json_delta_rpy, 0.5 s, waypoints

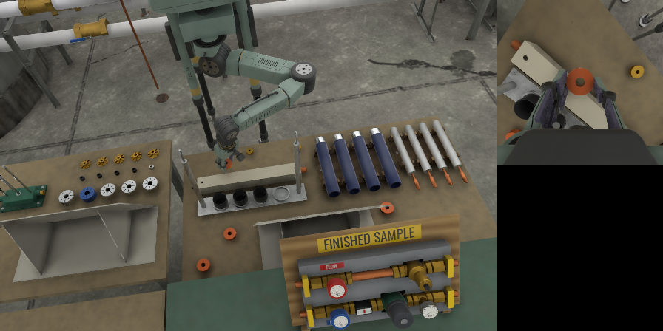R 549 -22 774, -16 -16 -97, -68 73 -1, 45. Base. Camera 1526 138 2007, -61 -5 -79, 10 99 -13

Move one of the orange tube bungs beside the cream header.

{"arm": {"position": {"x": -53.1, "y": 14.5, "z": -33.8}, "rotation": {"roll": -0.2, "pitch": 0.8, "yaw": -13.2}, "grip": 0.30}, "base": {"forward": -0.6, "left": 0.7, "turn_left": 0.0}}
